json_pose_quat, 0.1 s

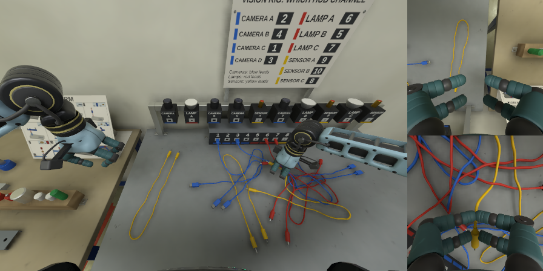R 420 -311 57, 0 2 -100, -80 60 1, 0, tips 19 -5 108, 19 6 108, -19 11 108, -19 -11 108. L 345 287 237, -1 0 -100, 0 100 0, 25, tips 19 21 109, 19 -21 109, -19 -21 109, -19 21 109. Base. Head 0 47. Camera 133 0 574, 68 0 -73, 0 -100 0
{"right": {"position": [0.420, -0.311, 0.057], "rotation": [0.005, -0.449, 0.894, 0.006], "gripper": 0.000, "thumb": [0.019, -0.005, 0.108], "index": [0.019, 0.006, 0.108], "middle": [-0.019, 0.011, 0.108], "ring": [-0.019, -0.011, 0.108]}, "left": {"position": [0.345, 0.287, 0.237], "rotation": [0.003, -0.001, -1.000, 0.000], "gripper": 0.025, "thumb": [0.019, 0.021, 0.109], "index": [0.019, -0.021, 0.109], "middle": [-0.019, -0.021, 0.109], "ring": [-0.019, 0.021, 0.109]}, "base": [0.000, 0.000, 0.000], "head": [0.000, 0.815]}

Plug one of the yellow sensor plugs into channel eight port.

{"right": {"position": [0.435, -0.355, 0.058], "rotation": [0.009, -0.278, 0.960, 0.003], "thumb": [0.019, 0.006, 0.098], "index": [0.019, -0.011, 0.092], "middle": [-0.019, -0.006, 0.093], "ring": [-0.019, 0.005, 0.094]}, "left": {"position": [0.346, 0.287, 0.236], "gripper": 0.026, "ring": [-0.019, 0.020, 0.109]}}
